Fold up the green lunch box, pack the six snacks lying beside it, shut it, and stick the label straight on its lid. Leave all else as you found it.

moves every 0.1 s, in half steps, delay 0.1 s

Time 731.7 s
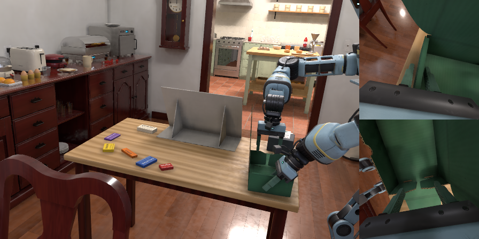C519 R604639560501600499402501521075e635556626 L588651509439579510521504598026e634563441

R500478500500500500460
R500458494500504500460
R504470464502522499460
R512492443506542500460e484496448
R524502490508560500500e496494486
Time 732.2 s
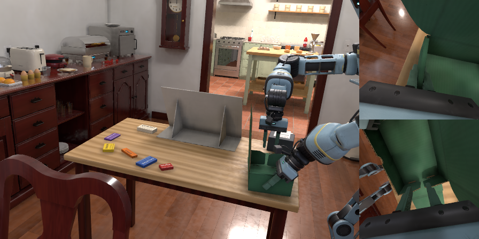C519 R605632555501600500406501533035e634554624 L588651509440579512522502598009e635563441

R534502557508572500500e514492547 L499506496496498501500
R533504605508576500500e528492585 L499506498
R525502624508576502500e538490594
R518500628510578503500e546490594
R516506627511578505500e550494587
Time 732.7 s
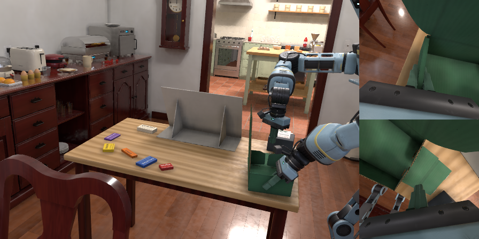C519 R612632576501600508448494585000e639551636 L588651509440579512521502598009e635564440

R516524621511576505500e552504575
R513544610510574507500e546516557
R507564571509566507500e525530524
R504570530509552505500
R500546506505528504500
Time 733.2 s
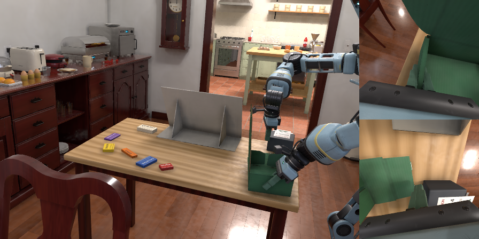C519 R615643603503599515514485598000e651554653 L588651509440579512521501598009e635563440

R498516499501508502500
R500502500
hold
hold
hold
R472500511500498500500
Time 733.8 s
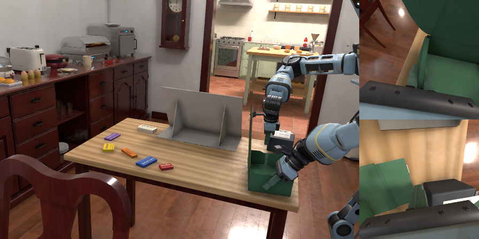C519 R615647603503599516522483596000e650557652 L588651509440579512521501598009e635564440

R449506519500494500500
R461530512
R487552501
R499548498
R499534496e494514486
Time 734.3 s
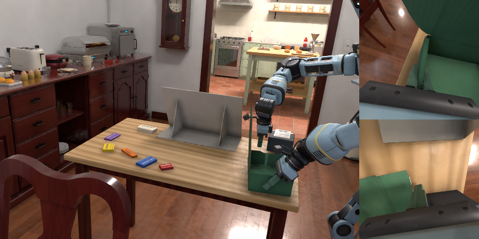C519 R608653605503599516519483597000e649561649 L588651509440579512521501598009e635564440

R497518487
R494506477
R495500480
R496496484
R498484485
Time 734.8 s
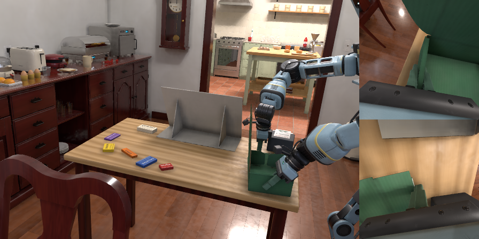C519 R607657603503598518520482596000e647563645 L588651509440579512521502598009e635563440

R498472485
R497466482
R496466478
R496466472491498502500
R495466467485498502500
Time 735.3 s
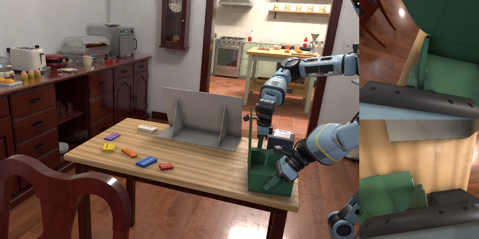C519 R607651601503598518520482596000e646560646 L588651508440579512521502598009e635563440

R498470462482498503500
R503478459482498503500e502488507
R515490454483498501500
R528506454485498500500
R519520454483498501500
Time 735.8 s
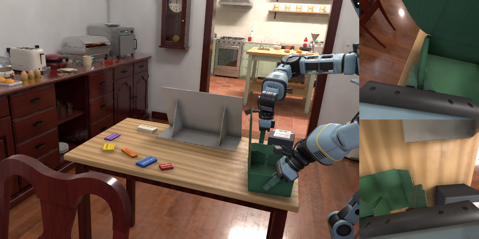C519 R607643594500600507520494598000e647556649 L588651508440579512521502598009e635563440

R501520459483500501500
R497514474489500501500
hold
hold
hold
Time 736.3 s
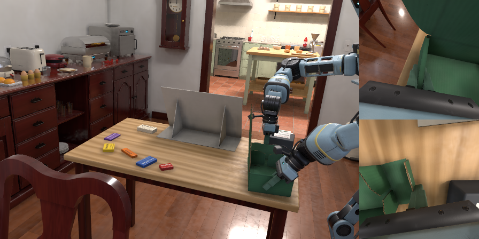C519 R609646586498600497520504598000e648560648 L588651508440579512521502598009e635563440

R501502511496500501540
R504504524491500502540
R504504524492500500540
R503502513494500500533
R499498502
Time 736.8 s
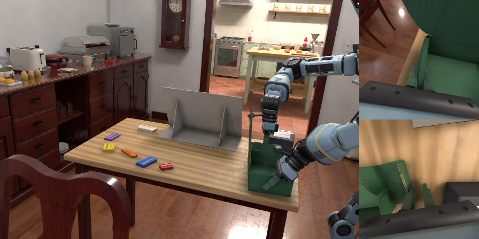C519 R610647589498600492520508598026e651560652 L588651509440579512521502598009e635563440

R498492493496500501500
R496482484491500502500
R494474476487500503500
R491470464482500505500
R491472458476500506500e504496507
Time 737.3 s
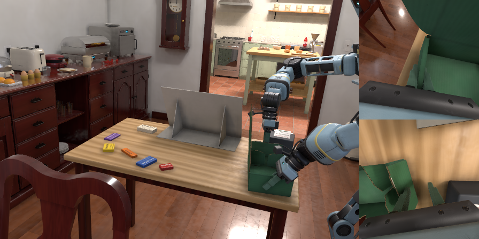C519 R609643587497599485519516597044e653560654 L588651509440579512521502598009e635563440

R488478453474500505500
R489484449474500505500
R488490447474500505500
R488496447478500504500
R487504449484500504500
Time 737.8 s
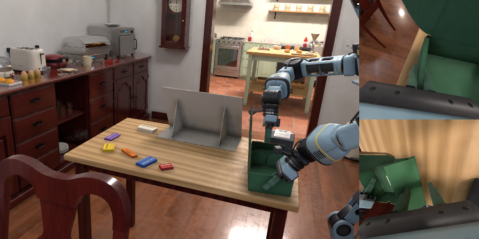C519 R606637574492592462518539590044e653561655 L588651509440579512521502598009e635564440

R488508453
R491512460
R492512469504500499500e478500469
R489508478513504506500
R487504486521508514500
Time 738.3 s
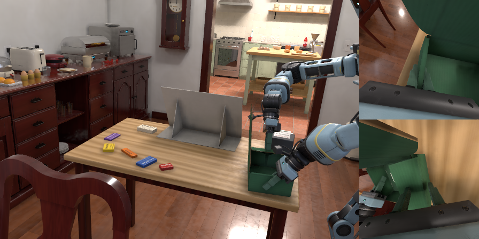C519 R604639561490589456517545588045e649565648 L588651509440579512521502598009e635564440

R488508492536510520500
R487512496553510525500
R484518500565510535500
R482520503571506543500e451498386
R486516513571500543500e460502385
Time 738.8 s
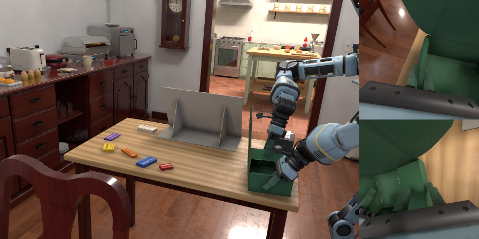C519 R601641559467594495518512598045e639562632 L588651509439579512521502598009e635563440

R488512520562496536500e476510402
R492506514538496521500
R497504512514500508500
R500504506
hold
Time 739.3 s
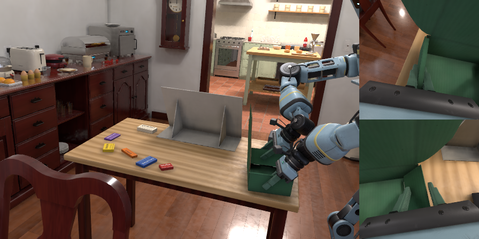C519 R598643561443576531519475595045e634563612 L588651509439579511521502598009e635564441

R501504504501500498482
R503510511498500499500
R503514519494498500500
R503522518487500501500
R504532509483502501500
